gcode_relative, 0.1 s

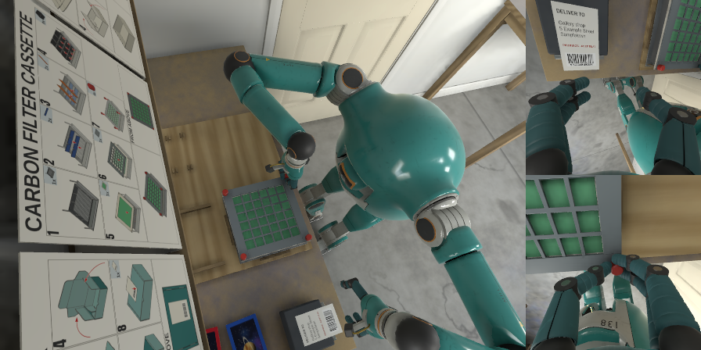R 325 -90 84, -5 -4 -100, -14 -99 5, 2, tips 0 -9 143, 12 6 144, -12 13 146. L 370 306 186, 0 -33 -94, -14 -93 33, 67, tips 0 43 145, 12 -41 147, -12 -41 146. Base. Camera 666 201 1004, -27 -32 -91, -90 42 11

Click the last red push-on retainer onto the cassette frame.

T1 G91 G1 X0.0 Y0.0 Z0.0 A0.0 B0.0 C0.0 S0.0
T1 M100 (thumb) 0.0 -7.2 3.1
T1 M100 (index) 0.0 5.1 2.1
T1 M100 (middle) 0.0 7.1 2.6
T2 G91 G1 X0.0 Y0.0 Z0.0 A0.0 B0.0 C0.0 S66.6
